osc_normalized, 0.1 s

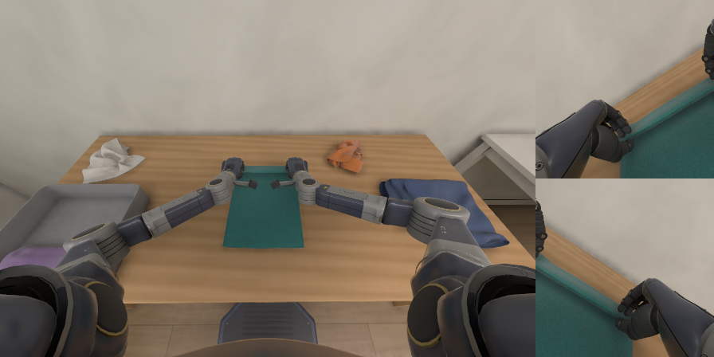R 617 -93 830, 45 10 -89, 89 0 45, 9, tips 15 35 125, 21 58 126, 4 59 126, -13 59 122, -28 61 109. L 616 115 831, 45 -11 -89, -89 1 -45, 9, tips 15 -35 124, 21 -59 125, 4 -59 125, -13 -59 121, -28 -61 109. Base. Head 0 52. Camera 109 0 1426, 62 0 -79, 0 -100 0

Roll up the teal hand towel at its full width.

[-0.003, 0.001, 0.000, 0.002, 0.074, 0.005, 0.80, 0.000, 0.000, 0.000, 0.000, 0.000, 0.000, 0.000, 0.000, 0.000, 0.000, 0.000, 0.000, 0.000, 0.000, 0.000, -0.002, 0.000, -0.001, 0.004, 0.073, -0.006, 0.80, 0.000, 0.000, 0.000, 0.000, 0.000, 0.000, 0.000, 0.000, 0.000, 0.000, 0.000, 0.000, 0.000, 0.000, 0.000, 0.000, 0.000, 0.000, 0.000, 0.000]
